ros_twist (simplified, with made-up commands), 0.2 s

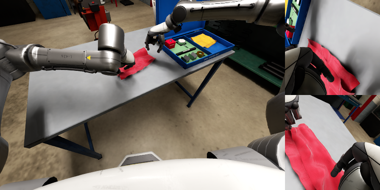R 693 -152 919, 5 4 -100, 47 88 5, 28, tips 14 20 134, 16 81 135, 7 47 80, -11 43 71. L 580 43 894, 38 49 -79, -43 85 31, 28, tips 14 -20 134, 16 -82 135, 7 -47 80, -11 -43 71. Base. Head -8 54. Camera 128 -11 1268, 58 -8 -81, -14 -99 0

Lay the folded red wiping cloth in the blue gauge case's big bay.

right_twist: {linear: {x: -0.032, y: 0.073, z: -0.019}, angular: {x: -0.11, y: 0.04, z: 0.97}}
right_gripper: {position: 0.027}
right_thumb: {thumb_x: 0.000, thumb_y: 0.000, thumb_z: 0.000}
right_index: {index_x: 0.000, index_y: 0.000, index_z: 0.000}
right_middle: {middle_x: 0.000, middle_y: 0.000, middle_z: 0.000}
right_ring: {ring_x: 0.000, ring_y: 0.000, ring_z: 0.000}
left_twist: {linear: {x: 0.097, y: -0.037, z: 0.033}, angular: {x: -0.64, y: 0.27, z: 0.34}}
left_gripper: {position: 0.028}
left_thumb: {thumb_x: 0.000, thumb_y: 0.000, thumb_z: 0.000}
left_index: {index_x: 0.000, index_y: 0.000, index_z: 0.000}
left_middle: {middle_x: 0.000, middle_y: 0.000, middle_z: 0.000}
left_ring: {ring_x: 0.000, ring_y: 0.000, ring_z: 0.000}
cmd_vel: {linear: {x: 0.000, y: 0.000}, angular: {z: 0.00}}
head: {pan: 0.00, tilt: 0.00}
